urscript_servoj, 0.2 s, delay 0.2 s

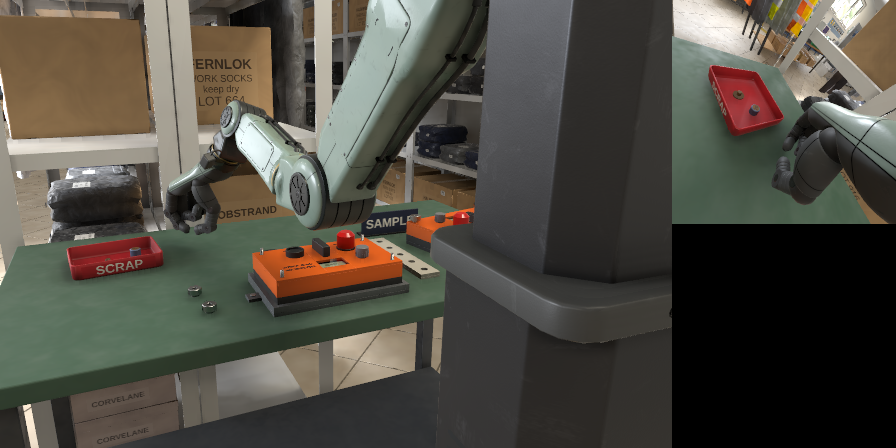R joints -9 35 72 21 -75 -34, 754 198 41, 1 1 -100, 72 69 2, 4, tips 22 40 129, 24 73 131, 8 52 89, -13 48 80. Torso joints 661. Base. Camera -326 281 367, 90 -33 -28, -34 -94 0
servoj([-0.1620, 0.6166, 1.2482, 0.3639, -1.3094, -0.5949])
rq_move(247)
set_thumb([0.022, 0.040, 0.129])
set_index([0.024, 0.073, 0.131])
set_middle([0.008, 0.052, 0.089])
set_ring([-0.013, 0.048, 0.080])
set_torso([0.661])
set_base([0.000, 0.000, 0.0000])

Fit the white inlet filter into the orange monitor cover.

servoj([-0.0341, 0.5755, 1.3184, 0.2830, -1.2893, -0.4586])
set_thumb([0.022, 0.039, 0.128])
set_index([0.024, 0.072, 0.130])
set_ring([-0.014, 0.048, 0.079])
set_base([0.000, 0.000, 0.0002])
